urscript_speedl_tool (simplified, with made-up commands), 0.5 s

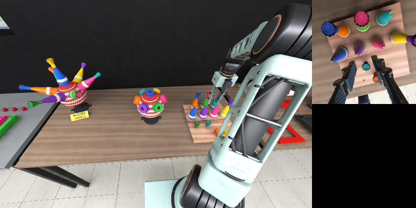R 354 488 515, 0 100 1, 100 0 5, 40. Base. Camera 661, 0 71 70, 100 0 0

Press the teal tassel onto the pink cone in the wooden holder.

speedl(in_tool([-0.126, -0.019, 0.152, 0.01, 0.00, 0.04]), a=5)
rq_move(181)
set_base([0.000, 0.000, 0.000])
